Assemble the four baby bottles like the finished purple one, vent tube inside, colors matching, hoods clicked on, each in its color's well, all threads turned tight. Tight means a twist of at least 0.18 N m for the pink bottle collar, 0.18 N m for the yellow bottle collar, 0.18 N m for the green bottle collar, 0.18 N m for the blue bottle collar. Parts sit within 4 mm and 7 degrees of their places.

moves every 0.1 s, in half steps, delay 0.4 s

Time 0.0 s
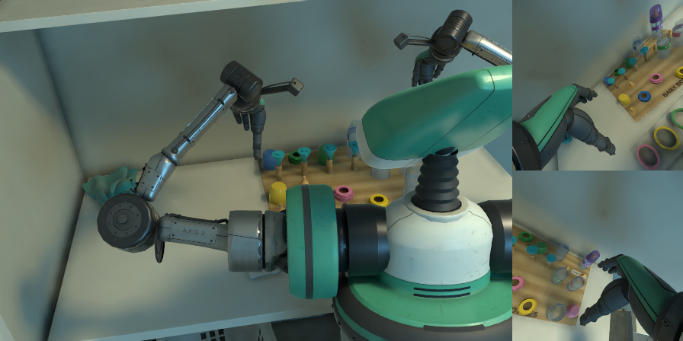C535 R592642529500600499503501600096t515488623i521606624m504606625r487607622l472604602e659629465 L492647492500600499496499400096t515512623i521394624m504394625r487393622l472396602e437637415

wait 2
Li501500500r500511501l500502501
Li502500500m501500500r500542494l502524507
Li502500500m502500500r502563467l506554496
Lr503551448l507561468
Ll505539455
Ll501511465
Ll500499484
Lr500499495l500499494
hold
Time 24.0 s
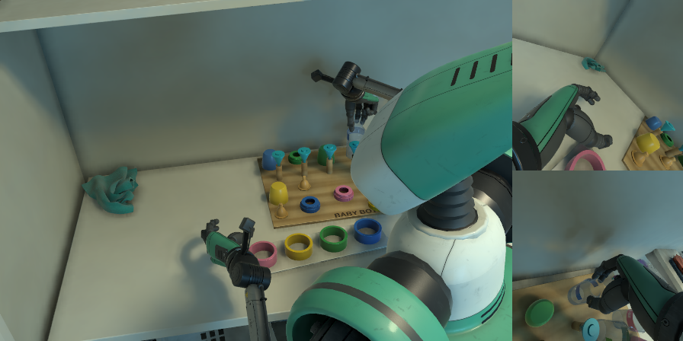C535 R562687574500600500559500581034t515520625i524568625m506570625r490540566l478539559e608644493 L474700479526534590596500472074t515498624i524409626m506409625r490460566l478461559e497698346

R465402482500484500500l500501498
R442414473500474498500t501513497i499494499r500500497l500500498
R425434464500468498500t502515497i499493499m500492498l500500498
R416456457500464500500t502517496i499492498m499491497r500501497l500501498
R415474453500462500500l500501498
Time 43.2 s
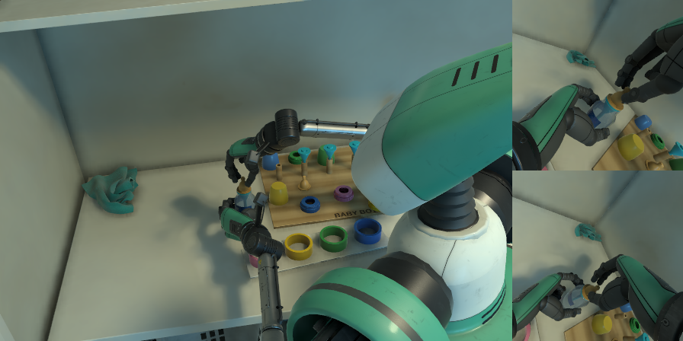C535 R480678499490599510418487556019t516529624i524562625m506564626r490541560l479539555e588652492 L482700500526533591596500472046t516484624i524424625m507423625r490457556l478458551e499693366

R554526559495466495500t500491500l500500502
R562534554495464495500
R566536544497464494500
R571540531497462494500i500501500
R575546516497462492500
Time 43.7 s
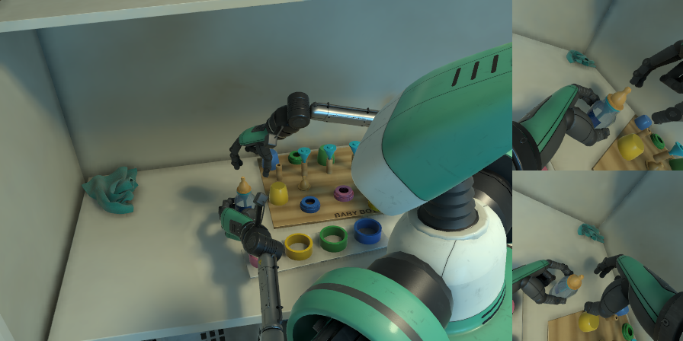C535 R487677509492599506410490542064t515507625i524586625m506586625r490540566l478539558e595648493 L482700500526533591596500472046t516484624i524424625m507423625r490457556l478458551e499693366

R579554506497462492500
R578558496497464492500
R573564486499468492500
R558564482499474494500
R537556487499484496500
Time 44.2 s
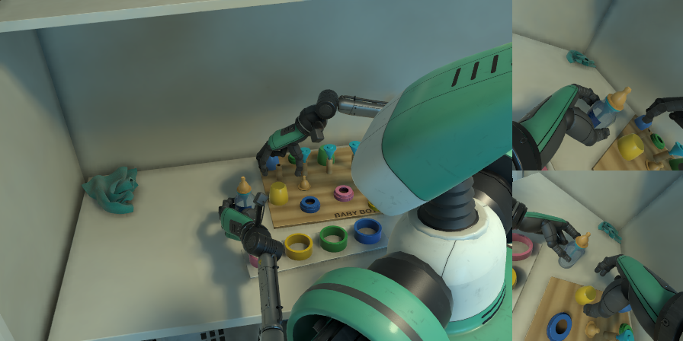C535 R506687517496600502401496509068t515505624i524588625m506588625r490541566l478539559e611646492 L482700500526533591596500472046t516484624i524424625m507423625r490457556l478458551e499693366

R518540496
R504520499500498498500
hold
hold
hold
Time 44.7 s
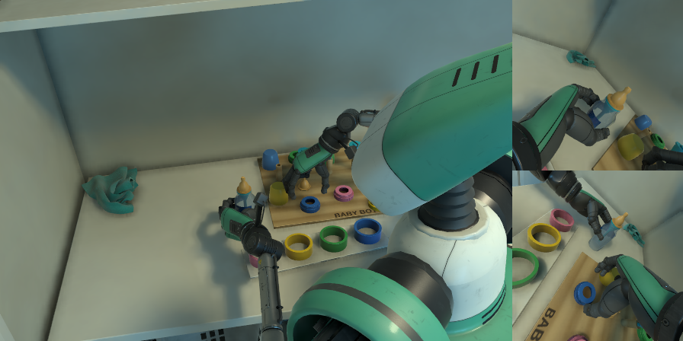C535 R522703513500600501401500487068t515505624i524588625m506588625r490541566l478539559e622644488 L482700500526533591596500472046t516484624i524424625m507423625r490457556l478458551e499693366

hold
R502510502
R504520501498500500500
R502528502
R500528502t500503500i500497500m500497500
R500528500t500505500i500494500m500495500
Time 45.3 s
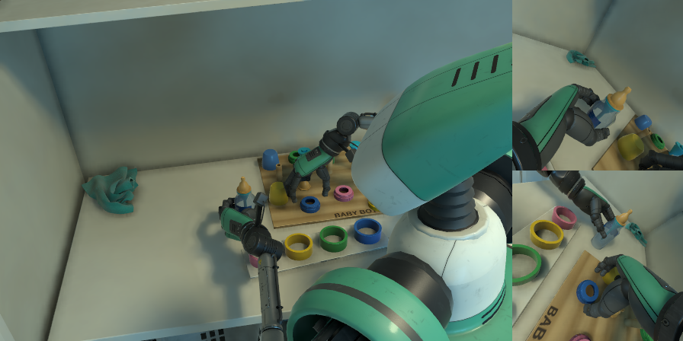C535 R522704513500600500401500486068t515505624i524588625m506588625r490541566l478539559e622644488 L482700500526533591596500472046t516484624i524424625m507423625r490457556l478458551e499693366

R500522500m500495500
R498514502t500504500i500494500m500495500
Rt500504500i500495500m500495500
Rt500504500i500495500m500495500
R500500500t500504500i500495500m500495500
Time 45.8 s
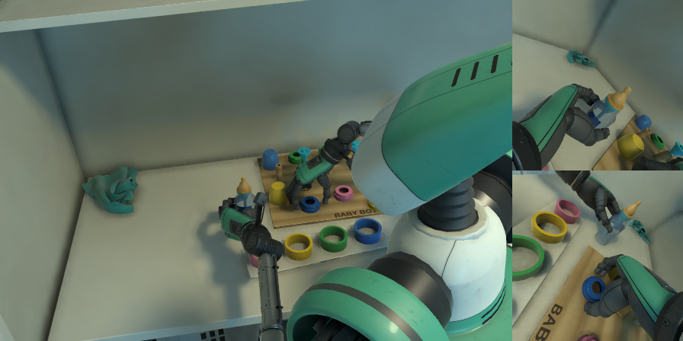C535 R523711513500600500401500486061t515508624i524584625m506585625r490541566l478539559e622646488 L482700500526533591596500472046t516484624i524424625m507423625r490457556l478458551e499693366

Rt500504500i500495500m500495500
Rt500499500i500495500m500499500
Rt500501500i499500500
Rt500508499i499498499m500497499r500500499
Rt501516498i499495499m500494498r500500497l501500497
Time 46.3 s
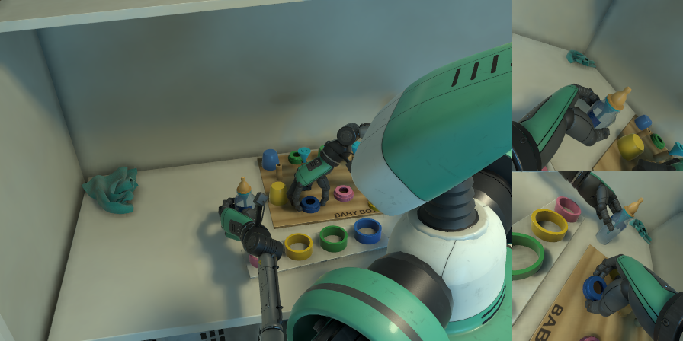C535 R523712513500600500401500486049t515513625i524577625m506578625r490541566l478539559e622647488 L482700500526533591596500472046t516484624i524424625m507423625r490457556l478458551e499693366

Rt501519497i500492499m500492498
R500498500500498500500t501517498r500500497
R498480498t501518497i499491499m500490498r500500497l501501498
R493458493500494500500l501501498
R481440476500484500500r500500497l500500498
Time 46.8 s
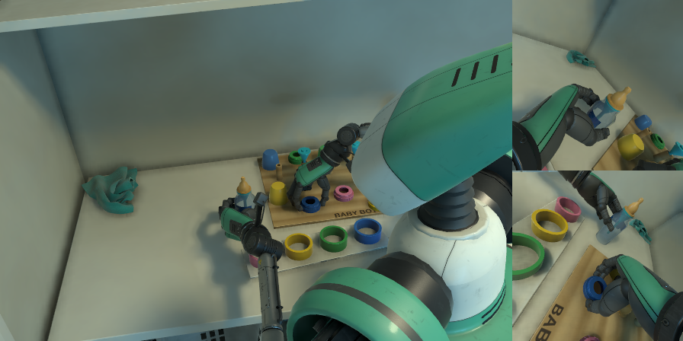C535 R523712513500600500401500486047t515515624i523575625m506577625r490541564l479539557e622647488 L482700500526533591596500472046t516484624i524424625m507423625r490457556l478458551e499693366

R471430462500474500500r500500497l500500498
R462428455500468500500e469498512
R458432457500464500500r500501497l500501498e456502516
R454438460498464500500e444508516
R451444466498464498500e433512515
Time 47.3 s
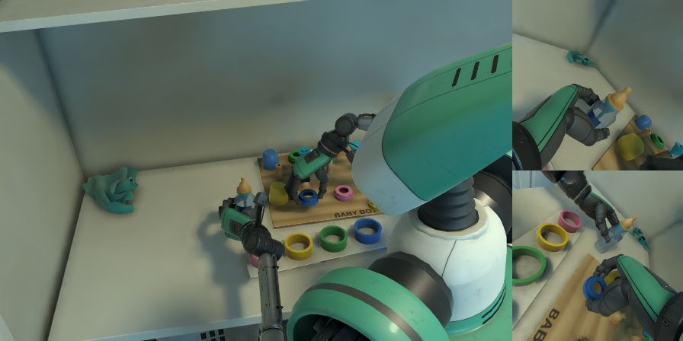C535 R520702509500600500402500478046t515515624i524575625m507577625r490540560l479540554e621645488 L482700500526533591596500472046t516484624i524424625m507423625r490457556l478458551e499693366

R450444472500464498500r499501499l500501499
R448448477500462500500
R446452485500464500500
R445456493500464500500r500501499
R443462499500464498500
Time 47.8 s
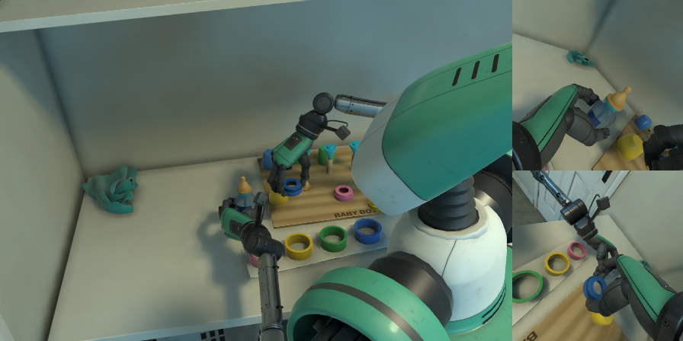C535 R509685499500600500415500447046t515515624i524575625m507577625r490541557l479541552e609646492 L482700500526533591596500472046t516484624i524424625m507423625r490457556l478458551e499693366

R440468504500464498500
R441476508500466500500
R443484512500468500500
R450500515500472500500
R460514515500478500500
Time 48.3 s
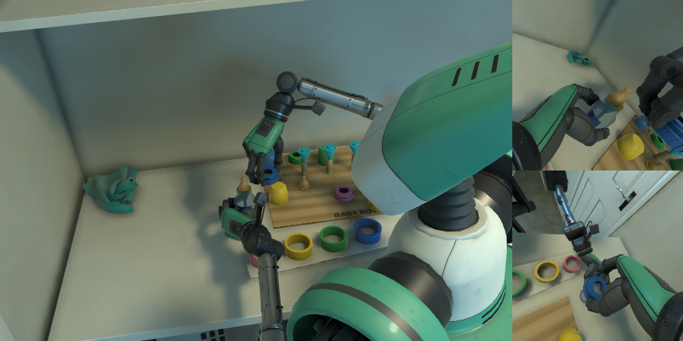C535 R494673496500600500438500422046t515515624i524575625m507577625r490543556l478542551e586646493 L482700500526533591596500472046t515484624i524424625m507423625r490457556l478458551e499693366

R474526514502486500500
R487532508502492500500
R495524505
hold
hold
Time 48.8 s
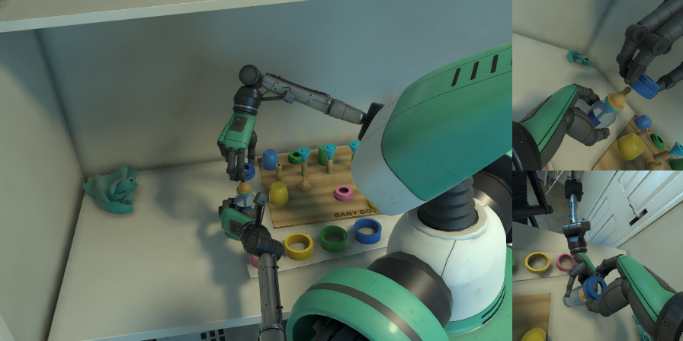C535 R481672499500600499460499408046t515515624i524575625m507577625r490543556l478542551e561639488 L482700500526533591596500472046t516484624i524424625m507423625r490457556l478458551e499693366

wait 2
R500508502
R502516502
R500524502
R500528502
R498532500
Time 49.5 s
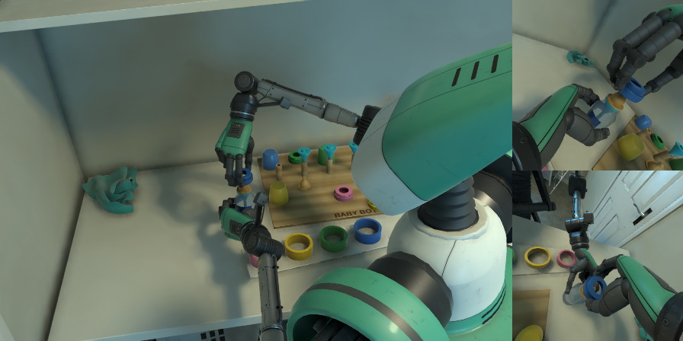C535 R480676499500600500462500408046t515515624i524575625m507577625r490543556l478542551e558640486 L482700500526533591596500472046t516484624i524424625m507423625r490457556l478458551e499693366

R498532500
R500526500
R500520502
hold
hold
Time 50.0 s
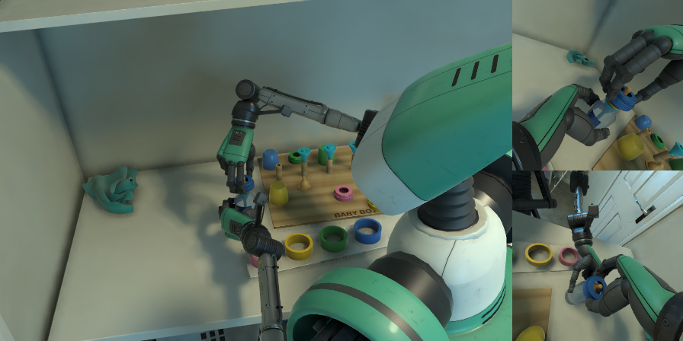C535 R480682499500600500462500408046t515515624i524575625m507577625r490543556l478542551e559643486 L482700500527533591596500472046t515484624i524424625m507423625r490457556l478458551e499693366

R498510502
hold
hold
R503510504
R505510505
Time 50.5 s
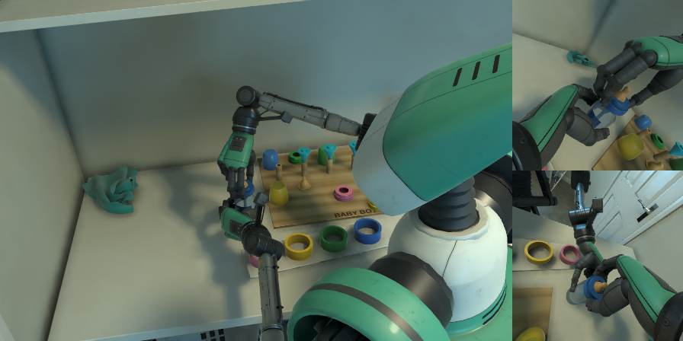C535 R480685499500600500462500408046t515515624i524575625m507577625r490543556l478542551e559644485 L482700500526533591596500472046t516484624i524424625m507423625r490457556l478458551e499693366

R505510505
R505510507
R505508505
hold
R503508504
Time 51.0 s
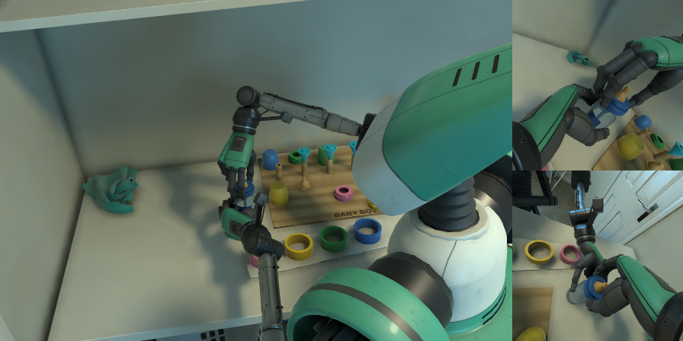C535 R481685499500600501462500408046t515515624i524575625m507577625r490543556l478542551e559644486 L482700500526533591596500472046t515484624i524424625m507423625r490457556l478458551e499693366

R501508504
Rt503517498m499490498
hold
hold
R501508504
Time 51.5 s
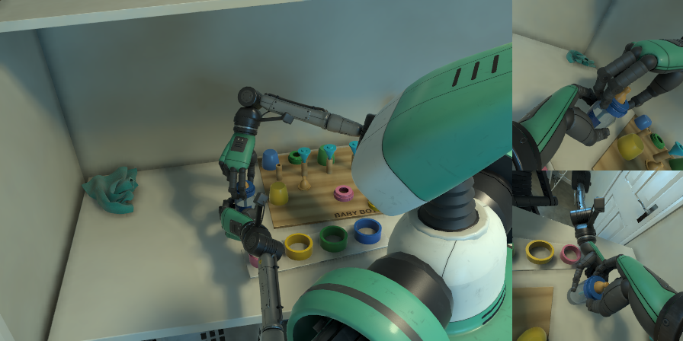C535 R481686499499600500462500408046t514515624i523575625m507577625r490543556l478542551e560645486 L482700500527533591596500472046t515484624i524424625m507423625r490457556l478458551e499693366

hold
hold
R500508502500514500500e519504510
R498508500500532500500e541512517
R500508500500556500500e568524523
R498508500500580500500e586528525
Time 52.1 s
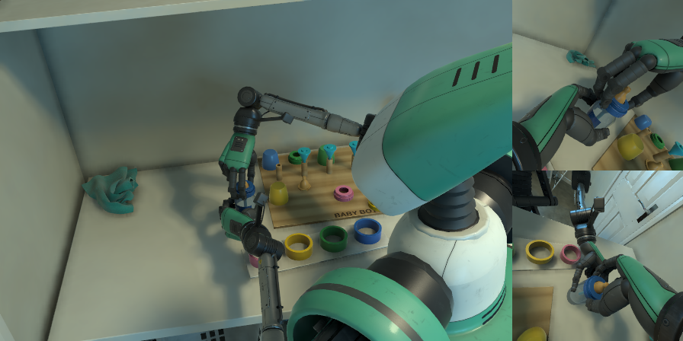C535 R481686499500600500462500408046t515515624i523575625m506577625r490543556l478542551e559645486 L482700500527533591596500472046t515484624i524424625m507423625r490457556l478458551e499693366

R498508502500598500500e596522524
R498508502500606500500
R498508502498608502500
R498510500498606502500e551512501
R498508500500606500500t500518497i500491498m500491498e524518497
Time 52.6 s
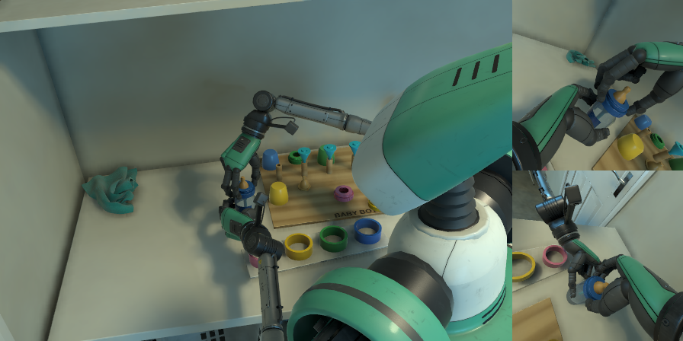C535 R481686499500600500424500435046t516515624i523575625m506576625r490543556l478542551e572648490 L482700500527533591596500472046t515484624i524424625m507423625r490457556l478458551e499693366

R498508502500606500500
R498508502500608502500
R498508502500610502500
R498508502500612500500e431510483
R499506504500612500500e416500479
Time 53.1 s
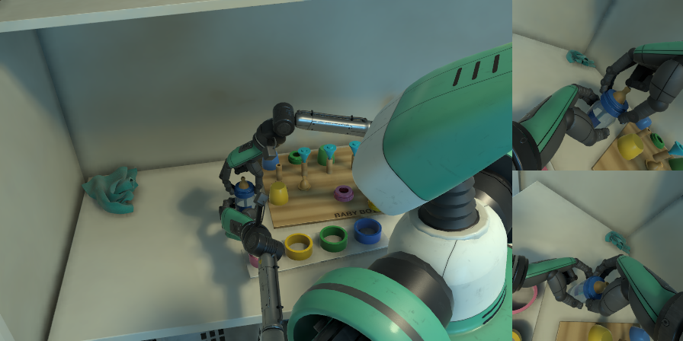C535 R480686499500600500403500526045t515515624i524574625m506576625r490543556l478542551e587651492 L482700500527533591596500472046t515484624i524424625m507423625r490457556l478458551e499693366

R499506504500612500500t503517498
R499506504500612500500
R500506502500600498500e412490463
R498508498500586498500e431442483
R500508500500578498500e440408492 Lt502455483
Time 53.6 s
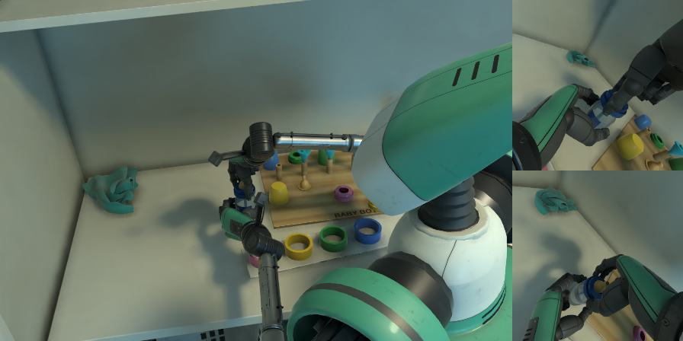C535 R480686500499600500470500595045t514515624i524575625m506577625r490543556l478542551e574654489 L482700500527533591596500472046t515484624i524424625m507423625r490457556l478458551e499693366

R502508502500572500500e448412487
R500506502500562500500e453436478
R500504502500540500500
hold
hold
